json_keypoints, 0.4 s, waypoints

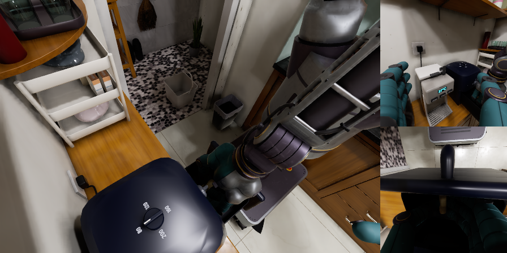R 593 -8 93, 13 -17 -98, 1 99 -17, 19, tips 0 -26 231, 37 21 234, 0 22 234, -37 22 234. L 601 336 412, 83 -55 -7, -55 -84 0, 202, tips 0 120 232, 37 -117 234, 0 -117 234, -37 -117 234. Camera 810 74 721, -40 -41 -82, -80 59 10
{"right": {"points": [577.3, 12.3, 210.7, 593.1, -27.2, 96.8, 593.5, 11.5, 90.2], "thumb": [0.0, -25.9, 230.6], "index": [36.8, 21.5, 233.7], "middle": [0.0, 21.7, 233.7], "ring": [-36.8, 21.7, 233.8]}, "left": {"points": [501.1, 401.3, 420.3, 540.6, 243.0, 412.0, 661.9, 428.6, 411.2], "thumb": [0.0, 119.6, 231.8], "index": [36.8, -116.9, 234.5], "middle": [0.0, -116.9, 234.5], "ring": [-36.8, -116.9, 234.5]}}

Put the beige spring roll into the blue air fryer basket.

{"right": {"points": [576.3, 12.0, 186.3, 592.8, -18.8, 70.9, 593.0, 5.4, 67.1], "thumb": [0.0, -23.4, 230.1], "index": [36.9, 19.0, 232.9], "middle": [0.0, 19.0, 232.9], "ring": [-36.9, 19.8, 233.3]}, "left": {"points": [500.8, 401.3, 420.3, 540.2, 242.9, 412.1, 661.7, 428.4, 411.6]}}
